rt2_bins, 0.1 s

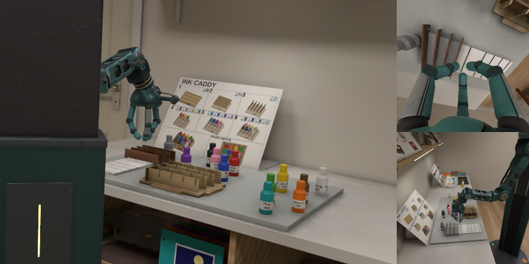R 426 -309 107, -1 0 -100, -50 86 1, 17, tips 0 -17 152, 15 8 152, -15 8 152. Base. Camera -1110 10 405, 94 -30 -17, -29 -95 7

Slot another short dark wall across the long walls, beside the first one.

0 133 129 122 129 128 139 224 128 128 128 128 128 128 128 128 128 128 128 128
